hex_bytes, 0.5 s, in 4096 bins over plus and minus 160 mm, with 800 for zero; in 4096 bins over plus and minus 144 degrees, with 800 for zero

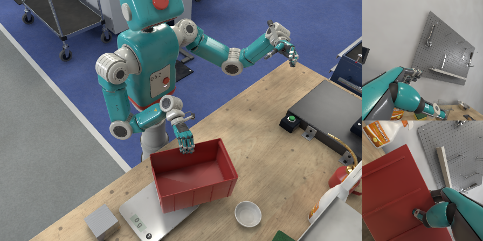R 27 791 549, 10 82 -56, 42 -55 -72, 4, tips 11 25 81, 14 43 81, 4 34 82, -8 35 80, -18 40 72. L 286 539 700, -62 11 -77, -70 35 62, 63, tips 10 8 81, 14 -69 82, 3 -70 83, -8 -70 80, -19 -69 68. Camera 934, 0 76 65, 100 0 0

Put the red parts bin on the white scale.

6BC87E8868327688DDFFF8008008008008008007F780380D7FF8057FD800800800800800800800800800000800800800800800800800800800800800800800800800
